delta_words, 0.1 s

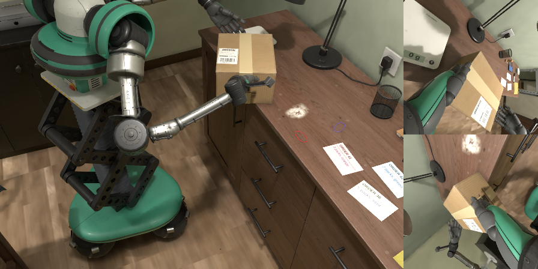R 115 758 1085, -5 -26 96, 26 93 26, 27, tips 55 104 74, 26 144 97, 4 148 108, -18 145 98, -40 123 85. L 92 780 1342, 20 17 -96, -67 -69 -26, 27, tips 55 -104 74, 27 -142 98, 5 -149 106, -17 -141 101, -40 -123 85. Camera 1764, -2 71 70, 100 3 0

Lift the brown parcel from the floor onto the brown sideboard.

R left 3 up 5 near 3 tipaway 1 ccw 1 close 18t501500501i500499500m501482513r500500500l500500500 L right 2 up 2 away 1 tipnear 1 cw 1 tipright 1 close 17t500500500i500499499m500523517r499503503l500500500
